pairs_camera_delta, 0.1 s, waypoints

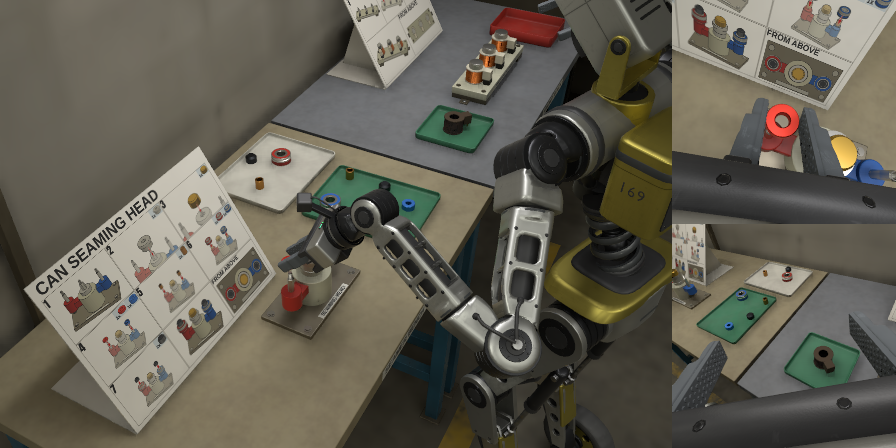R 485 -453 1583, -93 35 13, -17 -70 69, 110. L -80 59 1245, -68 38 63, 32 -62 72, 29. Base. Camera 1004, -1 -76 -65

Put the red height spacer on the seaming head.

R: position x=+0 y=+0 z=+0 | L: position x=+0 y=+6 z=+2 rotation rx=-0.1 ry=+0.1 rz=+0.1 grip=-27 | base forward=+0 left=+0 turn_left=+0.0
